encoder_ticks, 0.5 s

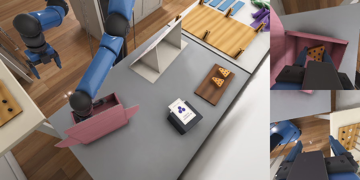R joints -16 2 118 -10 -111 -47, 449 -150 190, 18 -12 -98, 83 -52 22, 94. L joints -13 32 49 7 -73 -41, 624 65 53, 11 -15 -98, -79 -61 0, 51. Torso joints 802. Base. Camera 764 327 748, -46 -9 -89, -19 98 0
1868,2067,3387,1930,784,1518,94,1903,2415,2601,2129,1216,1577,51,802,0,0,2048

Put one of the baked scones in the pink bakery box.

1867,2067,3387,1929,784,1518,94,1903,2451,2468,2134,1315,1563,49,802,0,0,2048
